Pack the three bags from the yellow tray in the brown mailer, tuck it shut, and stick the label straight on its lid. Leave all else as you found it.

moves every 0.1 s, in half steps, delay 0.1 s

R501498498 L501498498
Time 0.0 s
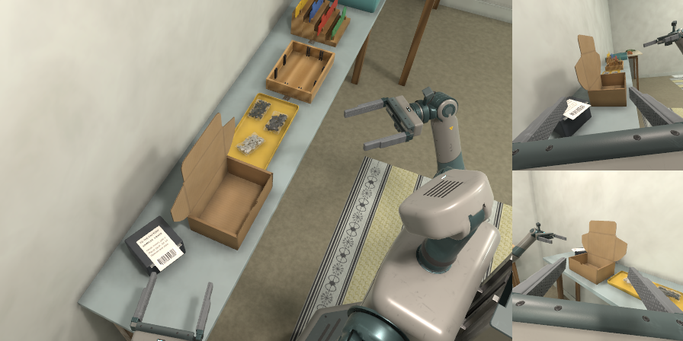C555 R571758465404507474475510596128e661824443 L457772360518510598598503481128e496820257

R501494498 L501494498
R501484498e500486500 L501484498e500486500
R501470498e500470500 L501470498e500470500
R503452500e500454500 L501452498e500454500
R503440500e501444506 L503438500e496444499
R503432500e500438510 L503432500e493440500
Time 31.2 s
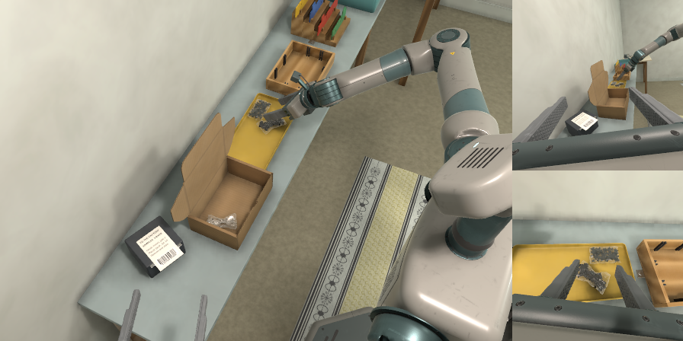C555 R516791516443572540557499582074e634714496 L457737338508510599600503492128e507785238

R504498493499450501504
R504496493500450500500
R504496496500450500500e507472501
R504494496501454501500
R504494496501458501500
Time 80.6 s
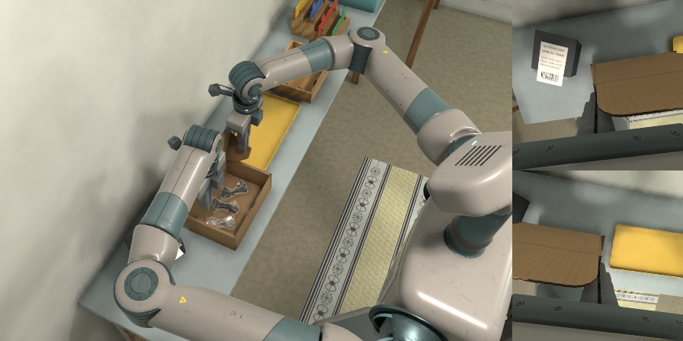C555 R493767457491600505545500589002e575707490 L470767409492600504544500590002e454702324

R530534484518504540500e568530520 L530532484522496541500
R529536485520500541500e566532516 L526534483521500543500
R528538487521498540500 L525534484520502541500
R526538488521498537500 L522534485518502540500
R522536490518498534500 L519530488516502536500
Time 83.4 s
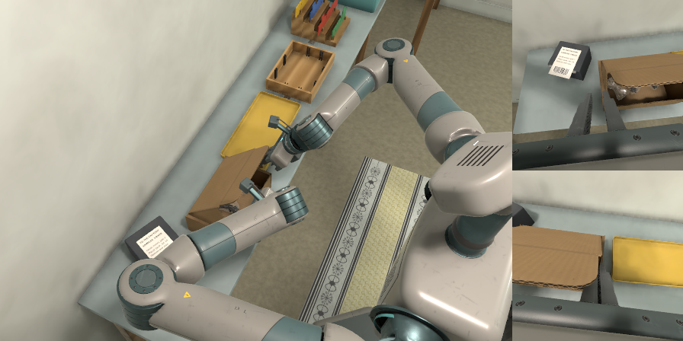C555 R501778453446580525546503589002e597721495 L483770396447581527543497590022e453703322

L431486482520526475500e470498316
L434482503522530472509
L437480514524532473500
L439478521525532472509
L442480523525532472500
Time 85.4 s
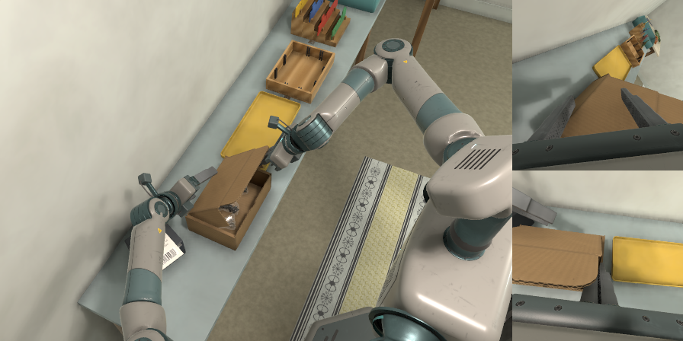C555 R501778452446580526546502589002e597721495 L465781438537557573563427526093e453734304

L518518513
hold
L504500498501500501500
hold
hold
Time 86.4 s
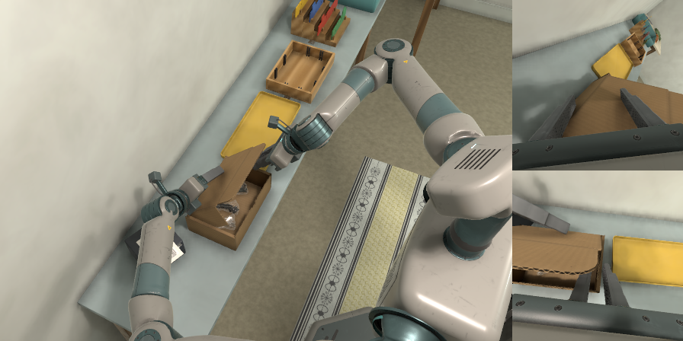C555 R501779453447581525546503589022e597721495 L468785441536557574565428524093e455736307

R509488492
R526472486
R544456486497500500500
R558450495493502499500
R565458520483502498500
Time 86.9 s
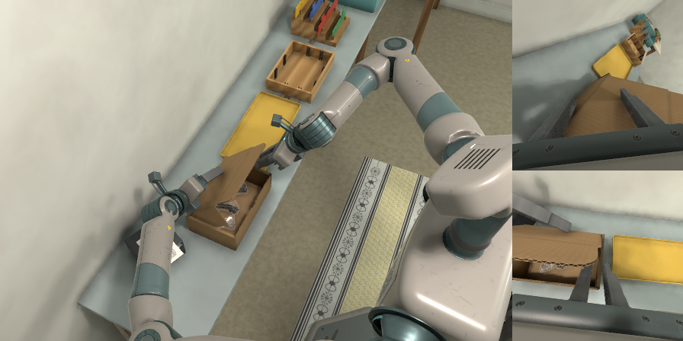C555 R504776451447581525546503589022e599720496 L468785441536557574565428524093e455736307

R564474557470502495500
R555488570460502494500
R537492557451504494500
R519490527450504496500
R503486503449504495500e542482497
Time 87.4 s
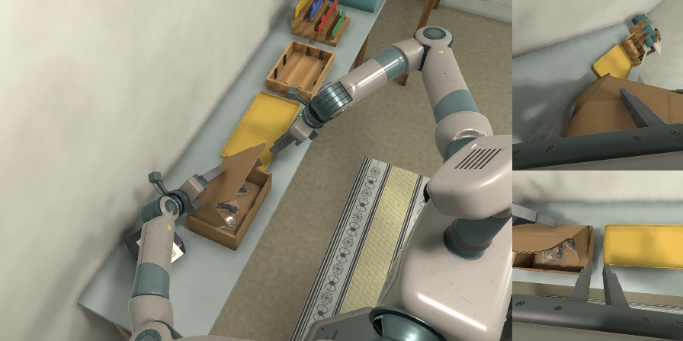C555 R516771460450586509548519586022e623713497 L469785441536557574565428524093e455736307

R495484490449502495503
R493484483449502495500
R495484485450504496504
R495482485450504496500
R493482483449504495500
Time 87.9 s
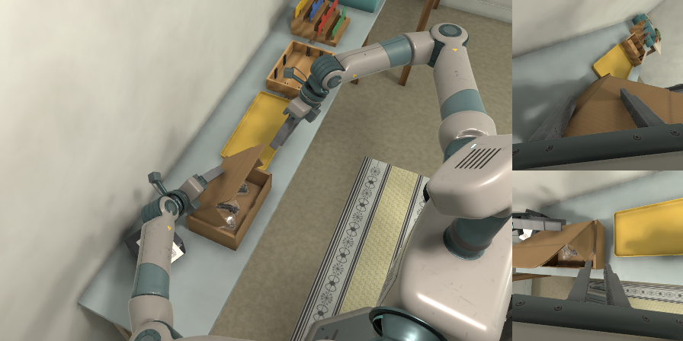C555 R516769460453586478551546572026e630711497 L468785441536557574565428524093e455736307

R493480483449502495500
R492480482449502495503
R493480483449502495500
R495480485450504493500
R493478486450504493500
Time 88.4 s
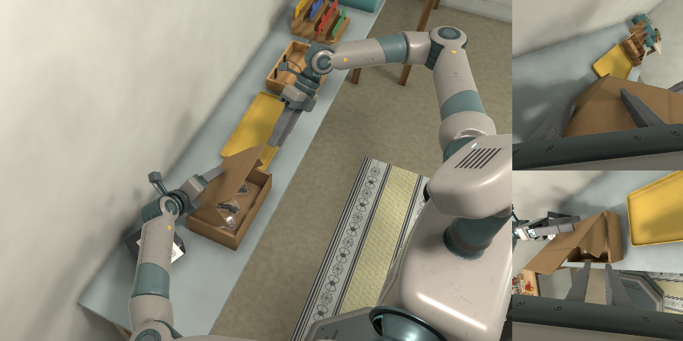C555 R515765457456574450555567551029e630713497 L469785441536557574565428524093e455736307

R493478486450504493503
R493476486450502496500
R492478488450502496500
R494476489450502496500
R492476491449504495503
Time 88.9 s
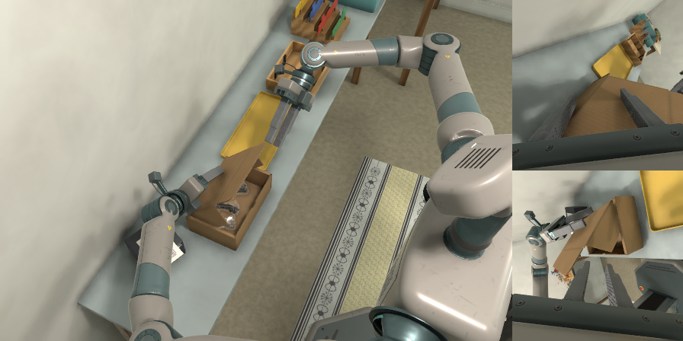C555 R513761455457554427559577523032e627719496 L469785441536557574565428524093e455736307

R494476489449504495500
R494476489450504493500
R494474492450504493500
R493474493451502494503
R493476493450502496500e477538493
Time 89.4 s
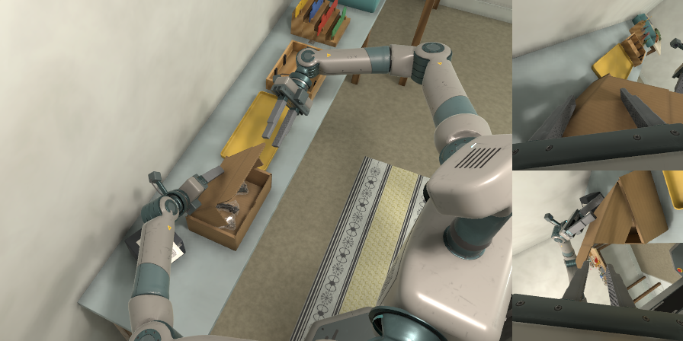C555 R512757454457527414563578493035e624726495 L469785441536557574565428524093e455736307

R493478496456502496500e480534493
R496482496461502495500e481528494
R497486497474502496500
hold
R501494496494500500503
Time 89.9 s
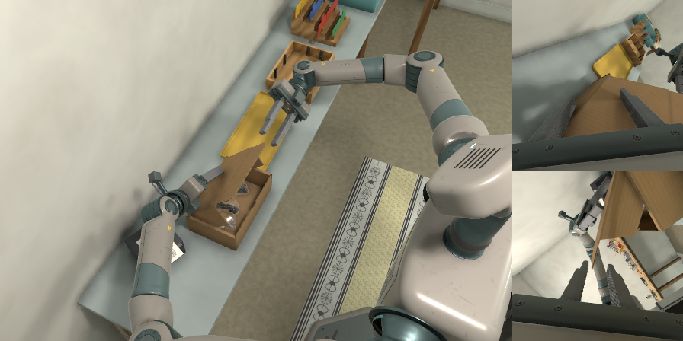C555 R510753453456502410565570470038e621732494 L469785441536557574565428524093e455736307

hold
hold
R500498497
hold
hold
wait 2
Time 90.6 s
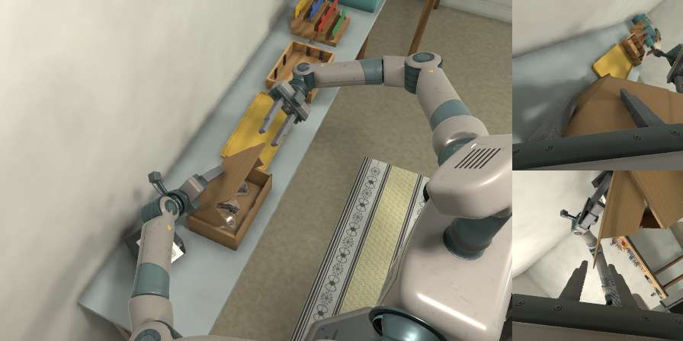C555 R510753453456500410565569468041e620732494 L469785441536557574565428524093e455736307

R494496489498502493500
R486492477493504486500
R478490464492504482500
R473490458493504483489
R475492456
R479494457
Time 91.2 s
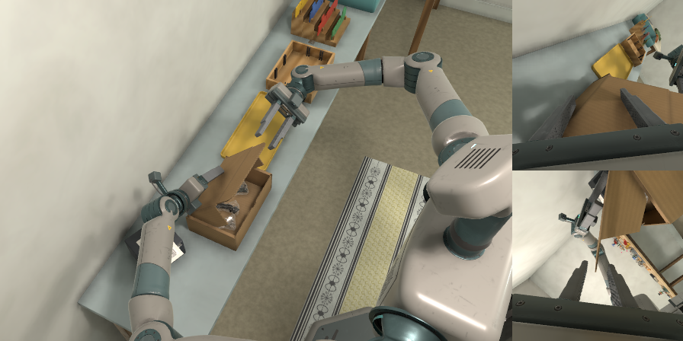C555 R507752449455500411570562465039e620732494 L469785441536557574565428524093e455736307

R485496468499500499500
hold
hold
R501498496
R501498496500500500470
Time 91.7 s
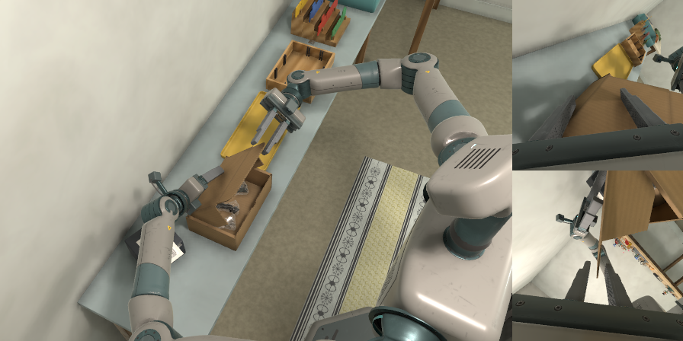C555 R504751444454500411571560463030e618733494 L469785441536557574565428524093e455736307

hold
hold
hold
hold
hold
R504502496505500507500 L501498499
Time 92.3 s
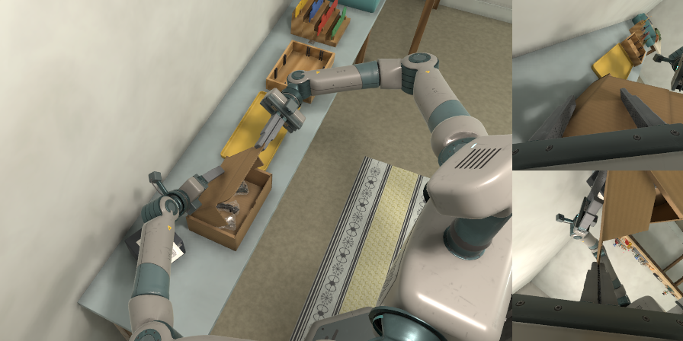C555 R504751444454500411571560464002e618733494 L469785441536557573565428524093e455736307

R508506494509500516500
R512510492514500526500
R515514492518500534500 L501498499499502499500
R515516492521500540500
R515518492522500541500 L503498500
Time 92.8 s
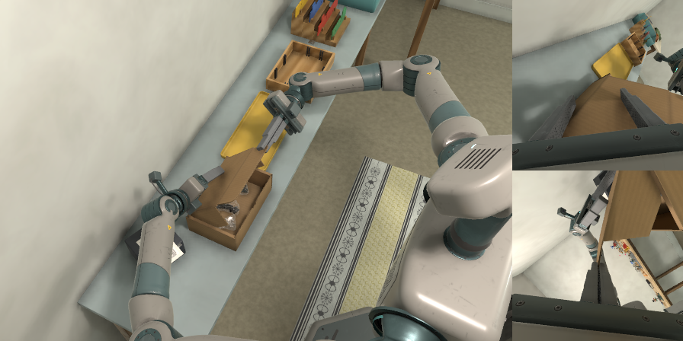C555 R506753443454500411561573469002e619734494 L469785441537558573565428524093e455736308

R512518492523500544500
R512520492524502545500
R509518492524502545500
R509520492524502545500
R508520494524500545500
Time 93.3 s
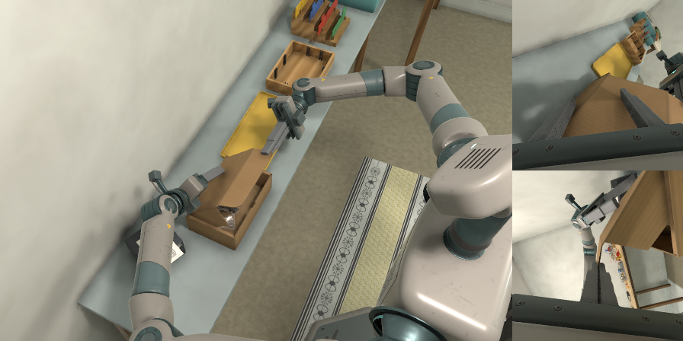C555 R508757442454500411536592481002e622738492 L469785442537558573565428524093e455736308

R507520493524500545500 L503498497
R505520494524500545500
R504520496524500545500e495518493
R501520496524500545500 L503498497500502500500
R500520497524500545500
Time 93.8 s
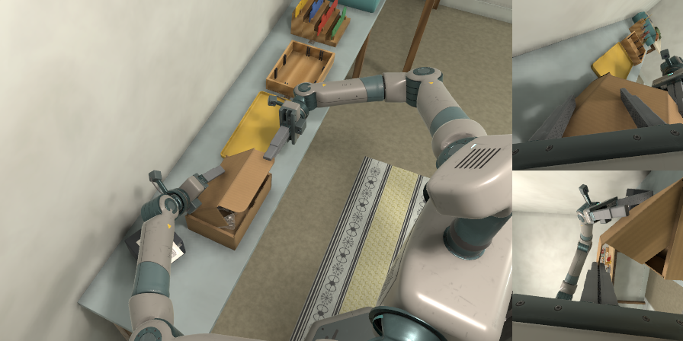C555 R510762441454500411505600497002e623742491 L469785442537558573565428524093e455736308

R499520499524500545500
R499520499524500545500
R496520499524502545500
R496520499524502545500
R494520500524502545500
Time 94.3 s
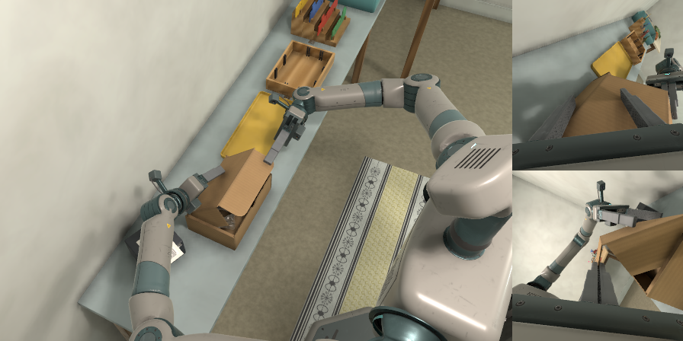C555 R509766441455500411474596513002e622747489 L469785442538558572565428524093e455736309

R493520502523500544500
R490518502523500544500
R490518502523502544500 L503498497501500501500
R490516502524502542500
R490514502522502541500
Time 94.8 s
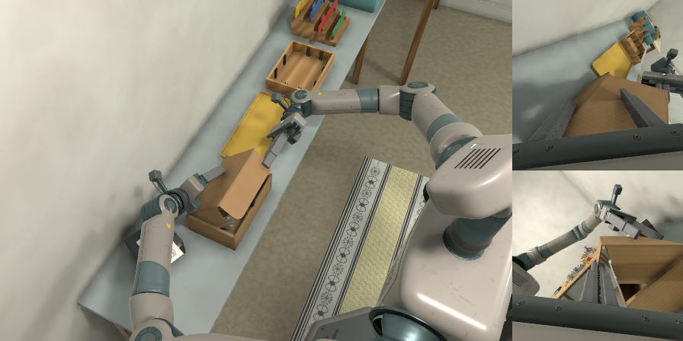C555 R507770442455500411446580527002e620752486 L469785442538558573565428524093e455736309

R489510504519502536500
R490508502516502530500
R494504500511502521500
R496502499
hold
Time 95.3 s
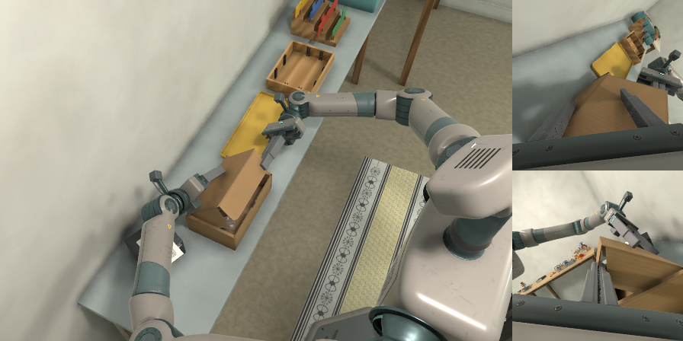C555 R505773443454500411431563536002e618756484 L469785442537557573565428523093e455736308

hold
hold
R503496497495500493500
R505492494490500484500
R511486491487500472500
R516480490484500467510e514474515
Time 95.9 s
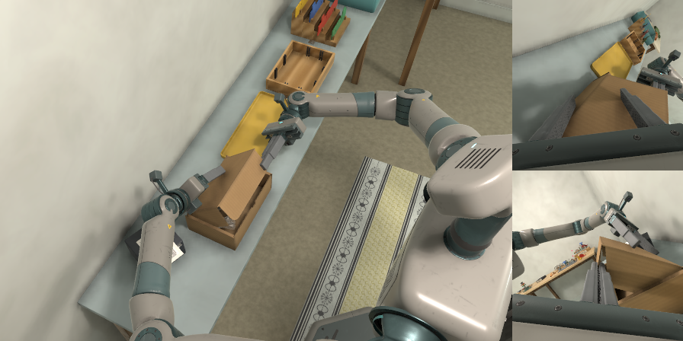C555 R506773443455500411432565535002e618756484 L469785442537557573565428523093e455737308

R527476500485500468508
R535472515487500475532
R544480544492500485500
R545484564498500493500
R537478554511502502500
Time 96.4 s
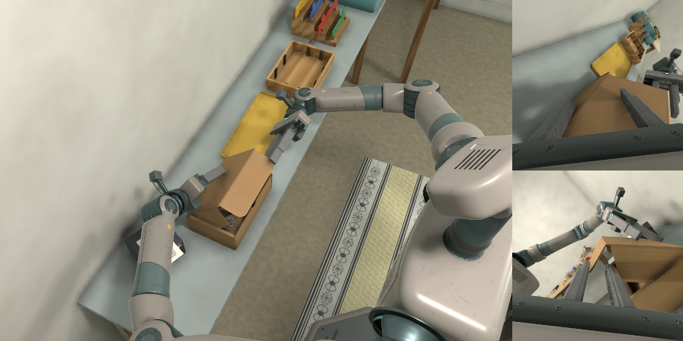C555 R511769445454500411447580528034e623750487 L469785442538557573565428523093e455737308

R526464531527502508492
R513450501539504513500
R505442483545504516491
R500440473546504517500
R497438470548504518492
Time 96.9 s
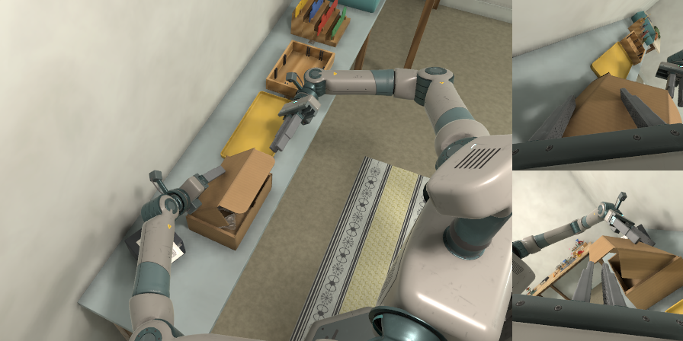C555 R516762451452513413444571542017e631741490 L469785442538557573565428523093e455737308

R492444466548504518500
R486454458548504518492
R474476439548504516500
R460496422548506516500
R449510410546506517500 L500498497
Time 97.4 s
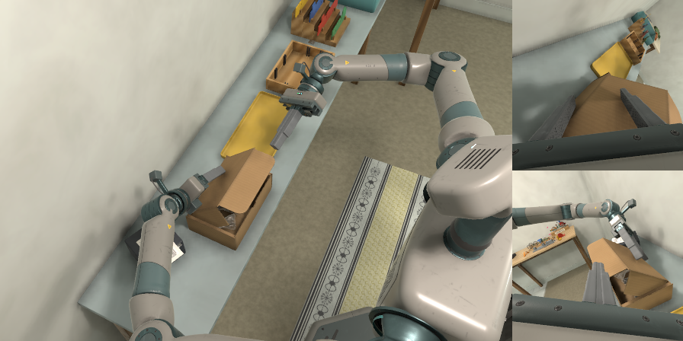C555 R513752444447535423438545564000e635730493 L469785442538557573565428523093e455737308

R445514406548506518500
R445514406548504518500
R446514407546504517500e415500508
R454510419539504516500
R465508437530504511500
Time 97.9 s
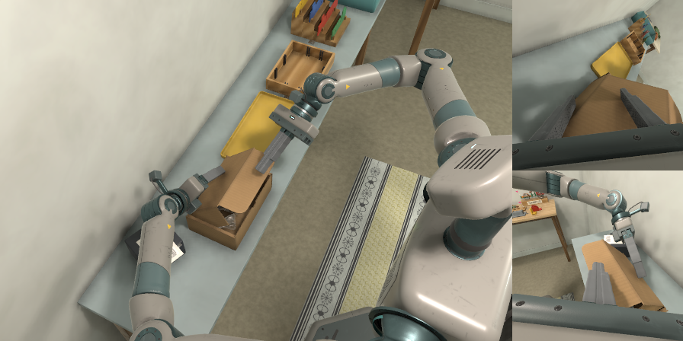C555 R503755426439552440437514576000e623729495 L469785442538557573565428523093e455737308

R478502462519502509500
hold
hold
hold
hold
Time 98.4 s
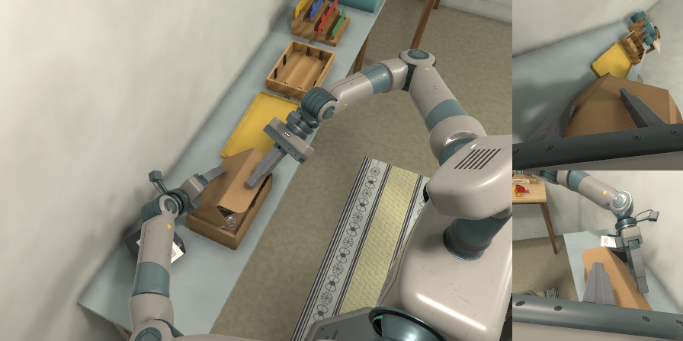C555 R498756418435556448437500578000e614730495 L469785442538557573565428523093e455737308

R499502499
R496508502 L503498497499500499500
R496522502500502500500
R496534502499504501500 L503498500
R497542500496506504500 L503498500500502500500
R499544499493508507500 L503498497501502501500
